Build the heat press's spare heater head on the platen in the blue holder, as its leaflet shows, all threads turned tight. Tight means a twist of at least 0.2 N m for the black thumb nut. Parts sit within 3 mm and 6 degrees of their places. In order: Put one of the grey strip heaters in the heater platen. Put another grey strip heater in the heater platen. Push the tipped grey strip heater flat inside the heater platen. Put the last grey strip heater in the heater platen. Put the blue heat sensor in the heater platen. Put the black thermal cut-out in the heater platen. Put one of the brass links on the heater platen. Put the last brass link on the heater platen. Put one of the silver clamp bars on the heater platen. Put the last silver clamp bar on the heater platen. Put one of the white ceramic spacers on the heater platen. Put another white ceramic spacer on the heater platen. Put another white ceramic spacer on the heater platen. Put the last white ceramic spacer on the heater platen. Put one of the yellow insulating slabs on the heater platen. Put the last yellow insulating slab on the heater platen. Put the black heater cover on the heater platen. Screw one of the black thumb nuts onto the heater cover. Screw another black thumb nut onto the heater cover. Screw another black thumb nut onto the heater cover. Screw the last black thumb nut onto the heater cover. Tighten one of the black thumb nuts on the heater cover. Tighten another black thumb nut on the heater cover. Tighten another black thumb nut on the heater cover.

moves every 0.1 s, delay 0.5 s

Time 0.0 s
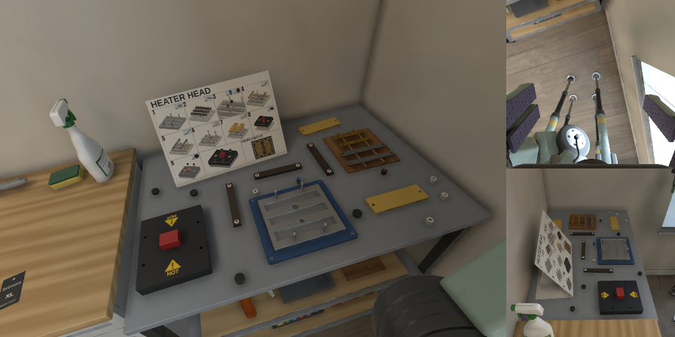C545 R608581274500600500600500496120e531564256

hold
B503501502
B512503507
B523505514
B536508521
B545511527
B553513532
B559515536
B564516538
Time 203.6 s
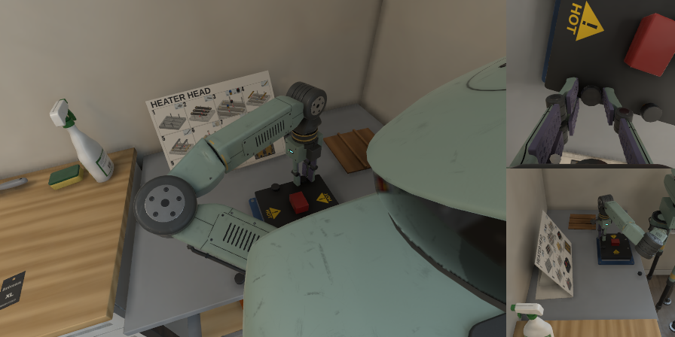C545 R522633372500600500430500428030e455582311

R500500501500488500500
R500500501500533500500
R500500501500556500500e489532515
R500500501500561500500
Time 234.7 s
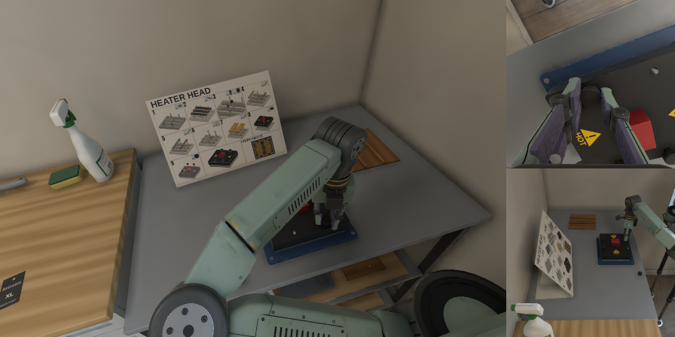C545 R531634336500600500405500532024e470592272

R500500500500560500500e500502502
R500500500500560500500e501498500
R500500500500561500500e501498500
R500500500500562500500e501498500
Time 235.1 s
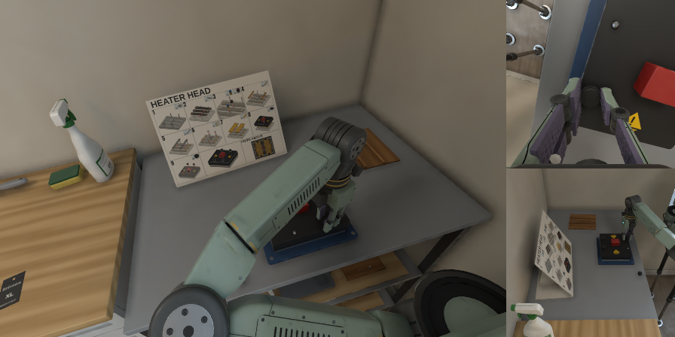C545 R531634336500600501466500594024e470592272

R500500500500562500500e500502502
R500500500500561500500e500501502
R500500500500561500500e501497500
R500500500500561500500e498507504
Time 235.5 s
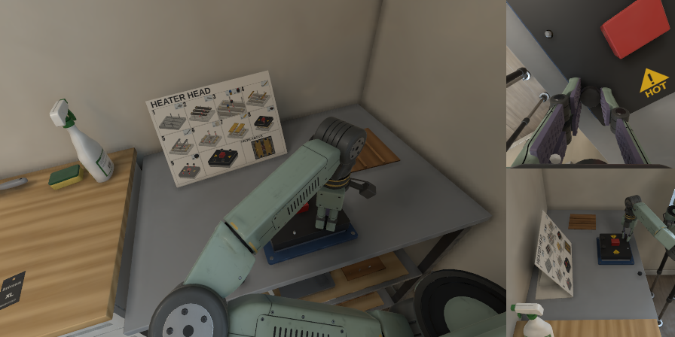C545 R531634336500600500551500586024e470592272

R500500500500557500500
R500500500500536500500
hold
hold
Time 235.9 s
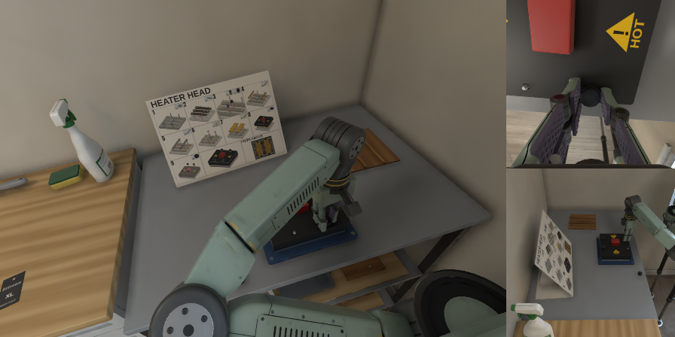C545 R531634336500600500599500513024e470592272

hold
R500500500500475500510e503484490
R500500500500450500507
R500500500500440500500e511463479
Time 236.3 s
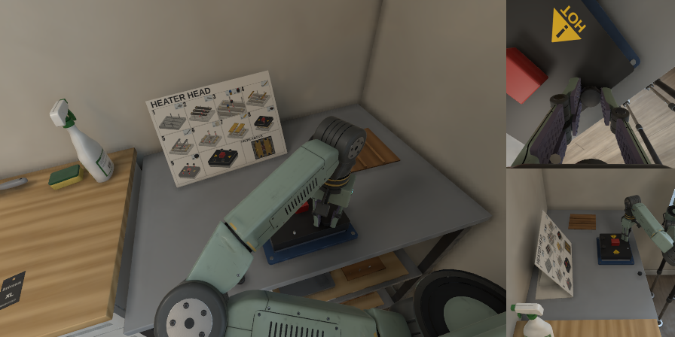C545 R531634336500600500586499449024e469599276

R500500500500438500500
R500500500500439501500e509475487
R500500500500439501500e504490496
R500500500500439500500e502495497
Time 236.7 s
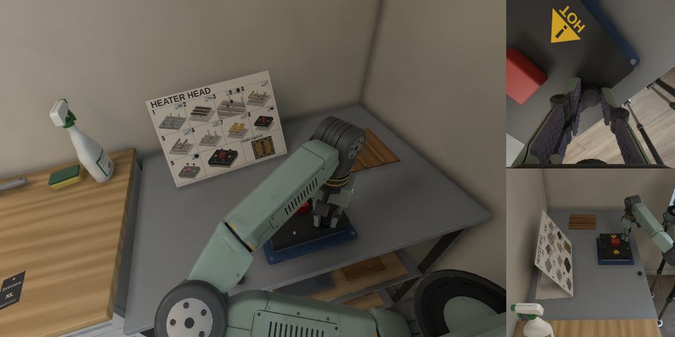C545 R531634336500600500596499471024e470593272

R500500500500440500500e502495497
R500500500500440500500e500499499
R500500500500440500500e498504501
R500500500500438500500e500500500
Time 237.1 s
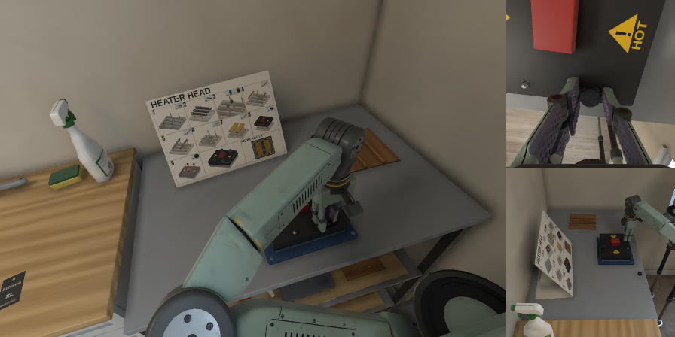C545 R531634336500600500582500558031e473582267

R500500500500439500500e501498499
R500500500500439500500e500500499
R500500500500440500500e499502501
R500500500500440500500e498503501
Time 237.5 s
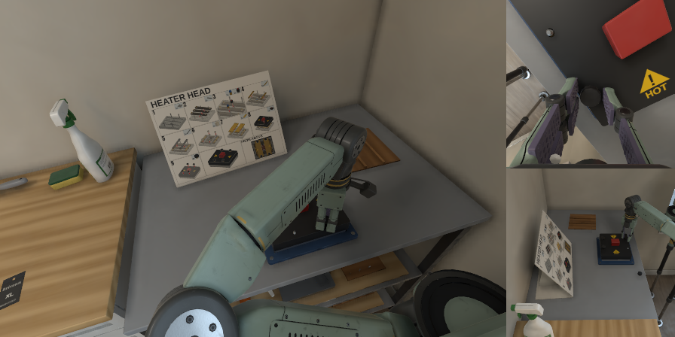C545 R531634336500600500507500600031e474582266

R500500500500440500500e500500500
R500500500500438500500e501499500
R500500500500438500500e501499500
R500500500500440500500e499502501
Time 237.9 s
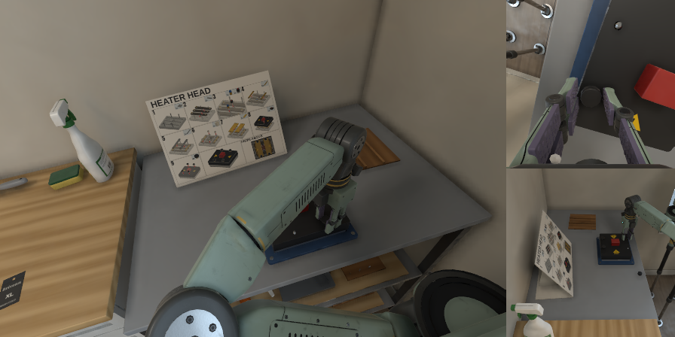C545 R531634336500600500426500567031e474581266

R500500500500439500500e500501501
R500500500500440500500e501499501
R500500500500439500500e500500501
R500500500500440500500e500501502
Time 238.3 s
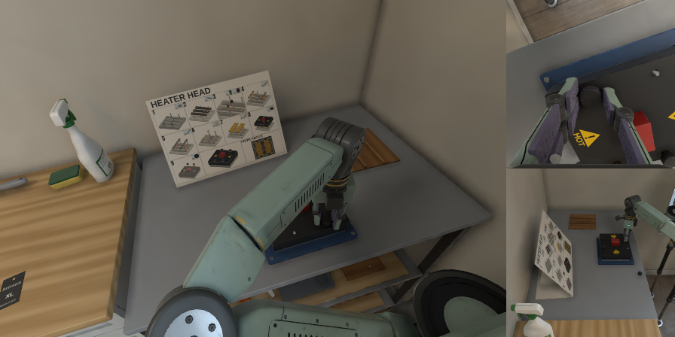C545 R531634336500600500401500485031e474581266

R500500500500439500488e502497499
R500500500500438500500e503494497
R500500500500447500500e501498499
R500500500500490500500e494514507
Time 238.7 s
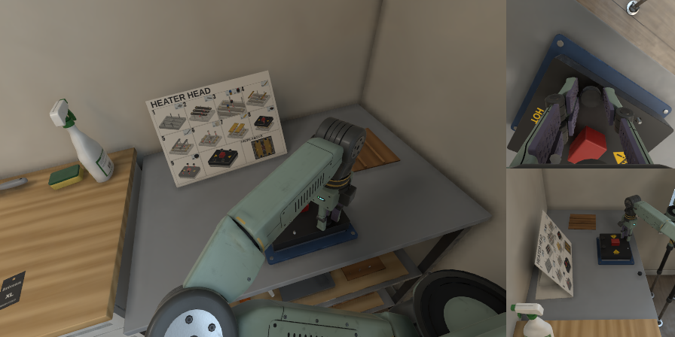C545 R531634336500600500441500419031e474581266

R500500500500534500500
R500500500500557500500e487536520
R500500500500561500500e493523514
R500500500500560500500e497511506
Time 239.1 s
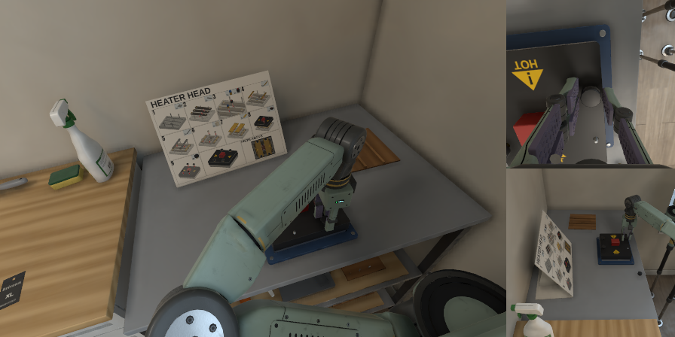C545 R531634336500600500527500404027e474580266

R500500500500561500500e500502501
R500500500500561500500e501496498
R500500500500562500500e500500500
R500500500500560500500e500502501
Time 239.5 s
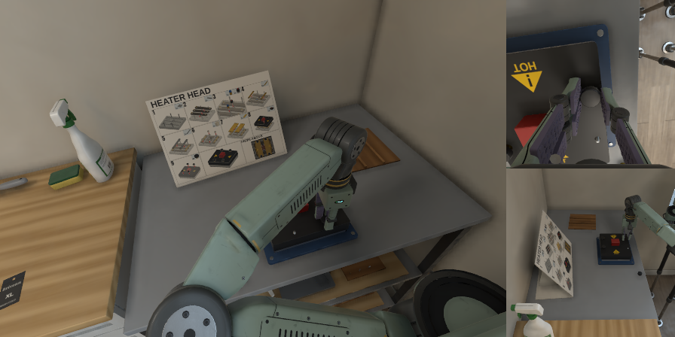C545 R531634336500600500501500400024e471590271

R500500500500561500500e501500501
R500500500500561500500e501498500
R501500500500561500500e501497499
R501500500500562500500e500501502
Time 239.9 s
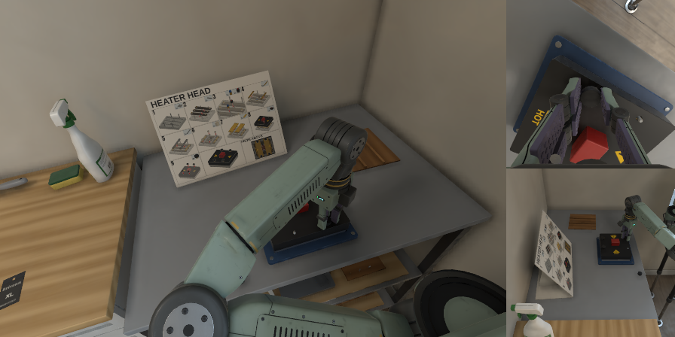C545 R531634336500600500416500445024e470592272

R501500500500562500500e500502502
R501500500500562500500e500499500
R501500500500561500500e501498500
R501500500500560500500e501497499
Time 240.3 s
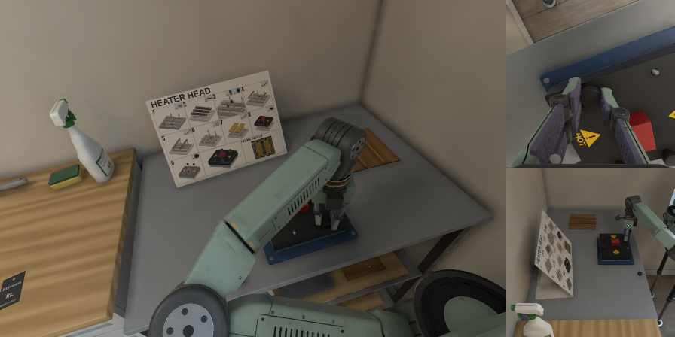C545 R531634336500600500405500531024e470592272

R501500500500561500500e500501501
R501500500500560500500e499502501
R501500500500561500500e500499500
R501500500500561500500e500500500
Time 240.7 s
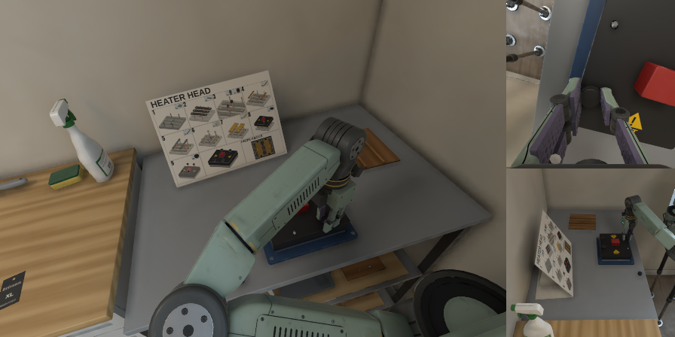C545 R531634336500600500466500594024e470592272

R500500500500561500500e500500500
R500500500500561500500e500502502
R500500500500562500500e500500500
R500500500500561500500e498509505
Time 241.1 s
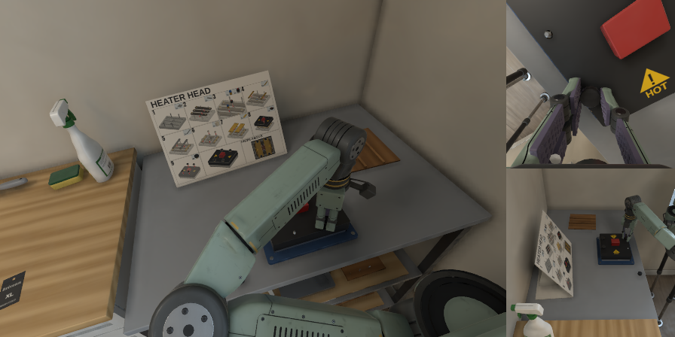C545 R531634336500600500552500586024e470592272

R500500500500556500510
R500500500500536500500
R500500500500513500500
hold
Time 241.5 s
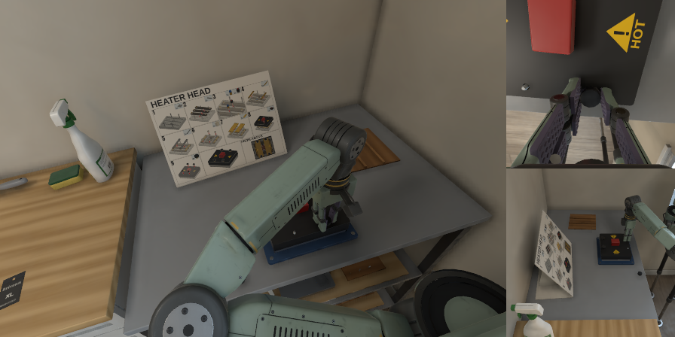C545 R531634336500600500597500524024e470593272

hold
hold
R500487500
R498473499500498500500
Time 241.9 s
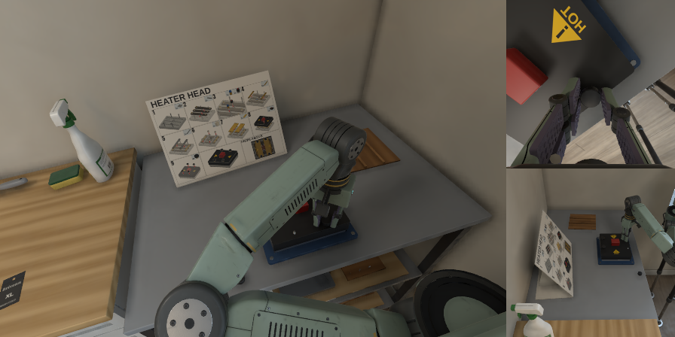C545 R531634336500600500586500450031e469599276

R489465494500488500500e505478486
R477466488500476500503e505478469
R466484482500464500500e506483449
R457504478500456500500e513481431
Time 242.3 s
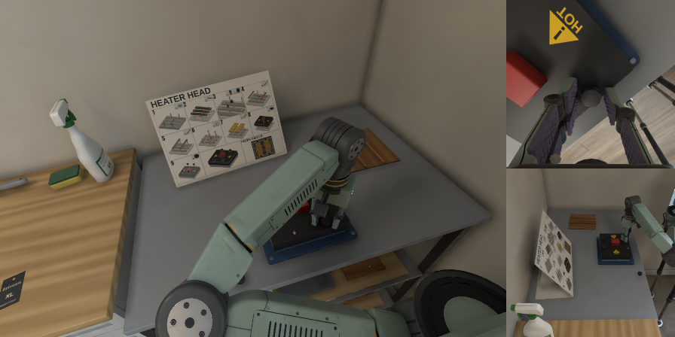C545 R531632336500600500586500450034e469598276

R454517476499452500500e516487429
R455519476500453500500e517497441
R454521476500452500500e517502448
R454521476500452500500e518502456
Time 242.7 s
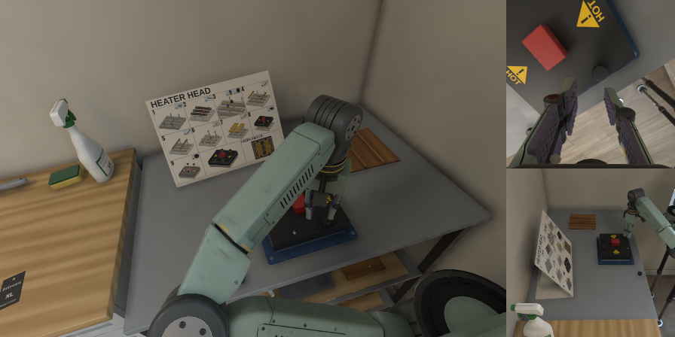C545 R522620331500600501598500479037e471590264

R454521476500453500500e519500461
R456521477500454501500
R460520479499458501500
R465518482499464501500e508508483
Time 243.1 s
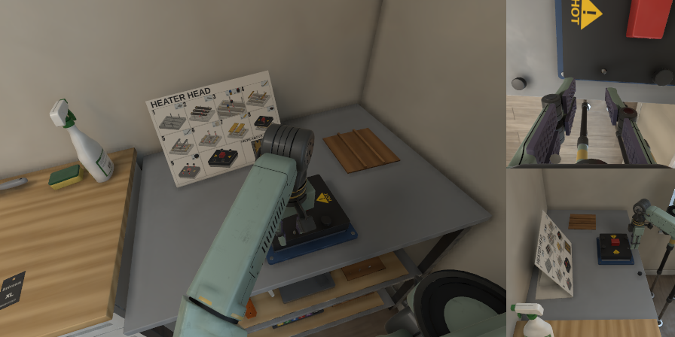C545 R502628322501600500588499548037e477588237

R473517487500473501500
R482515491500482501500
R492508496500491501500
hold
